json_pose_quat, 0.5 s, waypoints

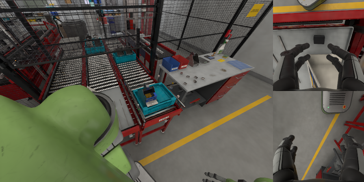R 355 -291 198, 0 0 -100, 0 100 0, 126, tips 18 -74 147, 18 74 147, -18 74 147, -18 -74 147. L 134 495 71, 5 7 -100, -88 48 -1, 48, tips 18 32 147, 18 -32 147, -18 -32 147, -18 32 147. Base. Head 43 46. Camera 90 56 883, 51 48 -72, 68 -73 0
{"right": {"position": [0.355, -0.291, 0.198], "rotation": [0.001, 0.000, -1.000, 0.000], "gripper": 0.126, "thumb": [0.018, -0.074, 0.147], "index": [0.018, 0.074, 0.147], "middle": [-0.018, 0.074, 0.147], "ring": [-0.018, -0.074, 0.147]}, "left": {"position": [0.134, 0.495, 0.071], "rotation": [0.038, -0.510, 0.859, 0.018], "gripper": 0.048, "thumb": [0.018, 0.032, 0.147], "index": [0.018, -0.032, 0.147], "middle": [-0.018, -0.032, 0.147], "ring": [-0.018, 0.032, 0.147]}, "base": [0.000, 0.000, 0.000], "head": [0.750, 0.799]}

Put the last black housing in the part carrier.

{"left": {"position": [0.133, 0.494, 0.028], "rotation": [0.038, -0.509, 0.859, 0.020], "gripper": 0.049, "thumb": [0.018, 0.031, 0.147], "index": [0.018, -0.031, 0.147], "middle": [-0.018, -0.030, 0.147], "ring": [-0.018, 0.031, 0.146]}}
